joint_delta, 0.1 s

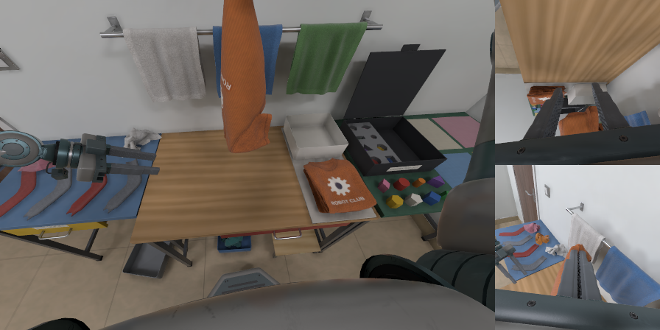R joints 109 45 -56 117 90 -71 35, 569 -83 678, 61 65 -46, 73 -68 1, 2. L joints 99 75 -110 125 115 -34 -41, 510 223 259, 23 -73 -64, 95 30 1, 51. Torso joints 748. Base. Camera 129 -11 686, 60 -10 -79, -17 -99 0

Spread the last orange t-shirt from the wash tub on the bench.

R500495501523503500518498 L479511511491546504443500 B500500500
